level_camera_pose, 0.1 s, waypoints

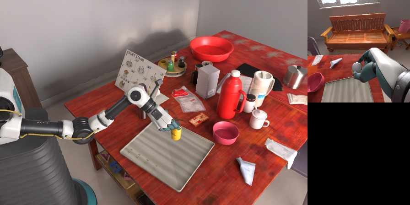R 96 745 744, 58 77 28, 43 0 -90, 20, tips 15 22 124, 16 69 125, 7 45 63, -10 43 56, -22 42 51. Base. Camera 1124, 0 64 77, 100 0 0
R524686436558577528543500410020t500500500i500500500m500500500r500500500l500500500 B500500500

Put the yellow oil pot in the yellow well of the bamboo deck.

R524684436558577528543500410004t502520495i502481495r500499500l501499501 B500499500
